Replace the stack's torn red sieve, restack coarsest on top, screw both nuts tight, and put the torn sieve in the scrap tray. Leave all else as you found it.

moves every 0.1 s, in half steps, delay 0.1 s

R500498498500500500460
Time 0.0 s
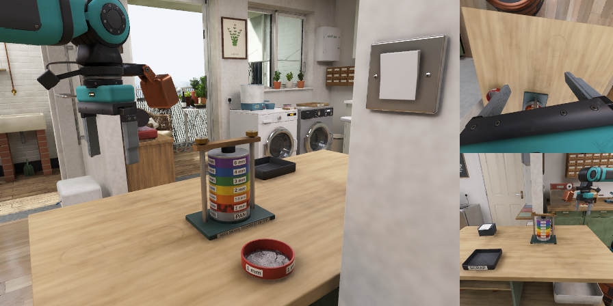C514 R445533382500600500420500559110

R504496501500510500460
R509494509500524500460
R523490519500552500460
R537488531500582500475
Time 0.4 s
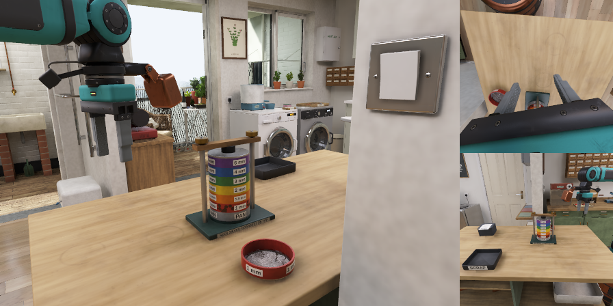C514 R446533383500600500427500569048

R548484541500608500500
R556482549500624500500
R558480550500630500500
R558480550500632498500
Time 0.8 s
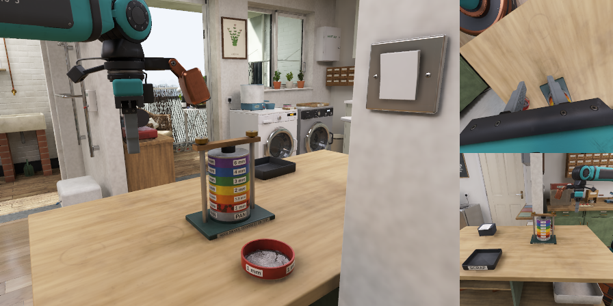C514 R455530391500600500485500599044

R558480548500632498500
R558482550500632498500
R560482550500632500500
R560482550500632500500
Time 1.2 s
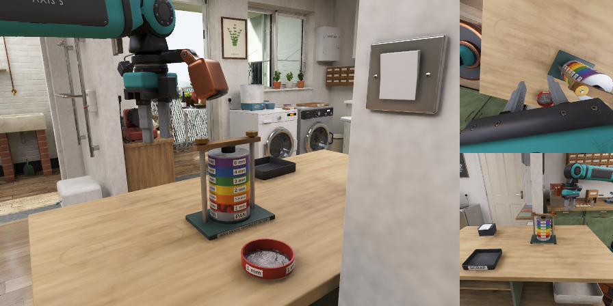C514 R465527400500600500557500582044

R558480550500632500500
R558480550500632500500
R558482548500630500500
R558482548500628500500
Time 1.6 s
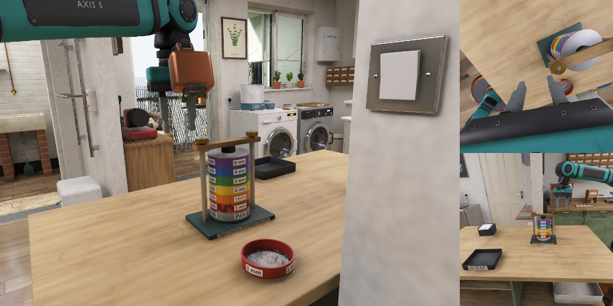C514 R475525408500600500598500520044

R548484541502610500500
R537486531502584500500
R523490517502552500500
R509494507500526500500
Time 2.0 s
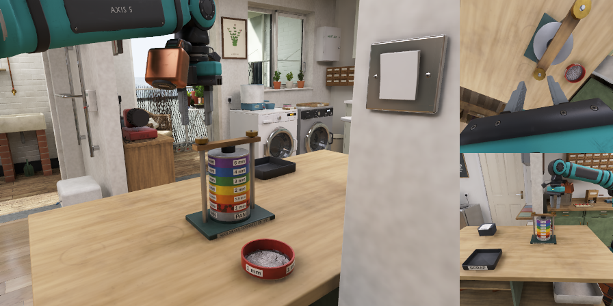C514 R482522414500600500594500467044

hold
hold
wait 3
R500496498
R499494496
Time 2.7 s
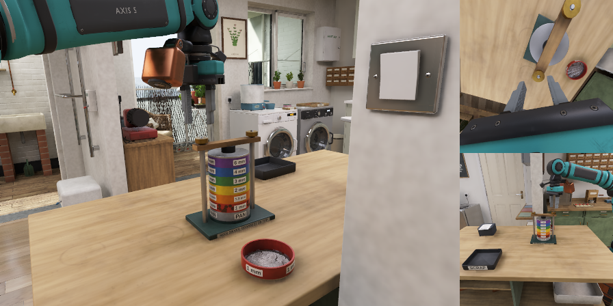C514 R482523415500600500593500463044

hold
R497496496
hold
hold
hold
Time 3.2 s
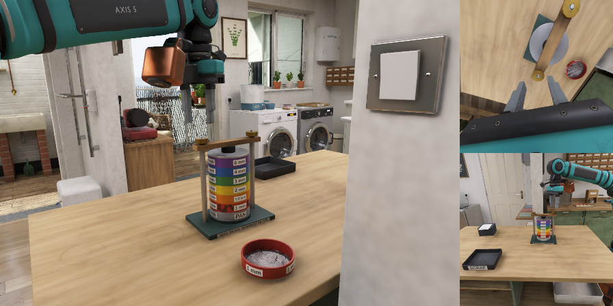C514 R482522414500600500593500463044

R499506496500502500500
R501518496
R503538493500504502500
R503552493500506502500
R503552495500506500500
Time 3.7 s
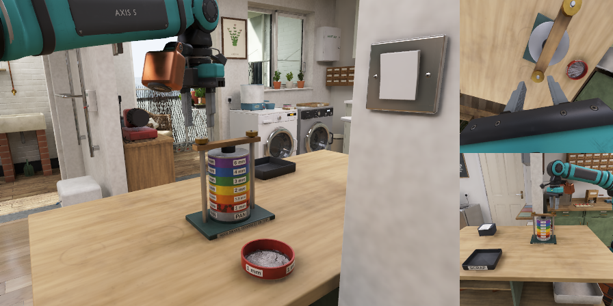C514 R482526414500600500592500462044

R501540496
R500522498
R498508498500502500472
hold
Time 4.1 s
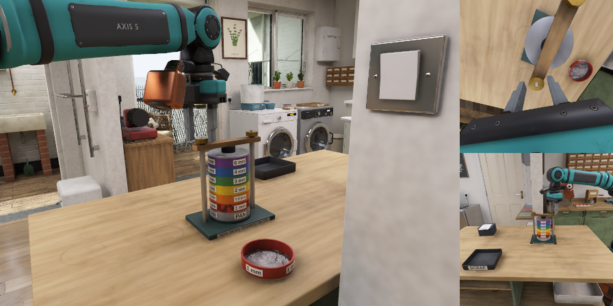C514 R483533414500600500591500460044

R500498498
hold
R498498498500492500500
R498498498500456500500
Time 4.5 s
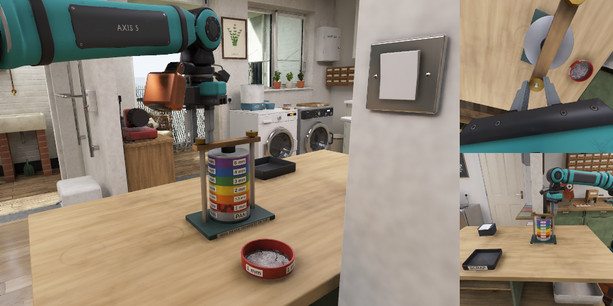C514 R483533414500600500591500459028

R498498498500412500500
R498498498500378500500
R498496498500364500500
R498496498500362500500
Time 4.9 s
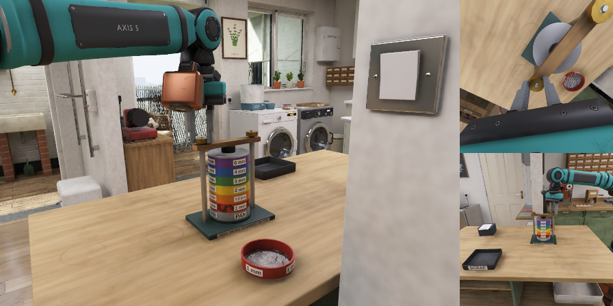C514 R483533414500600500600500506028

R498496498500362500500
R498496498500362500500
R498498498500360500500
R498498498500360500500
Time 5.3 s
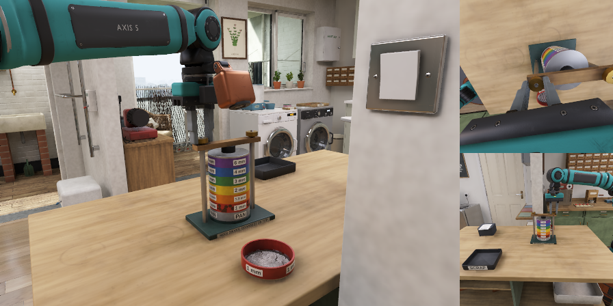C514 R483533414500600500566500576028

R498498498500360502500
R498498498500362502500
R498498498500362500500
R498498498500362500500
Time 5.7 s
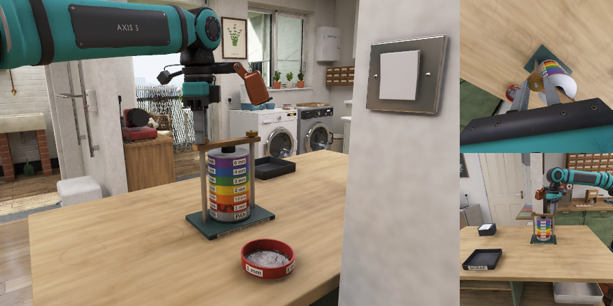C514 R483533414500600500491500600028

R498498498502360500500
R498496498500360500500
R498496498500362500500
R498496498500362500500
